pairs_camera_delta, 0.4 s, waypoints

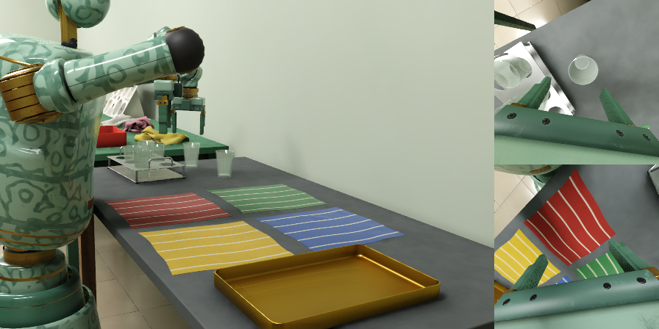R -215 -100 1392, -3 98 20, -6 -20 98, 110. L -212 -122 1901, -4 98 19, 99 7 -11, 88. Base. Camera 400, 3 -98 -20

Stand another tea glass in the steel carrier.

R: position x=+0 y=+0 z=+0 | L: position x=+13 y=+20 z=+15 rotation rx=+0.0 ry=+4.0 rz=+0.7
